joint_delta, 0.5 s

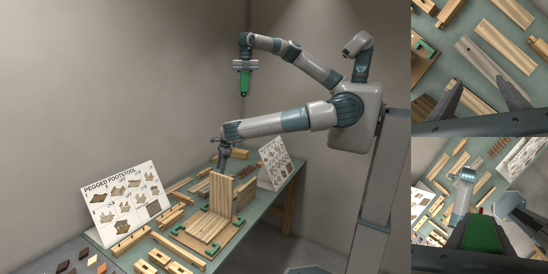R joints 125 -6 -96 67 -55 95 -51, 548 152 668, 0 -1 -100, -82 -57 1, 42. L joints 73 20 -97 76 68 -74 109, 700 120 164, 14 7 -99, 74 -67 5, 77. Torso joints 930. Base. Camera -40 1270 823, 57 -76 -31, -80 -60 1

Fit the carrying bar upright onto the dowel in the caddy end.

R501500500499500501500490 L463474518518486480754500 B500500500
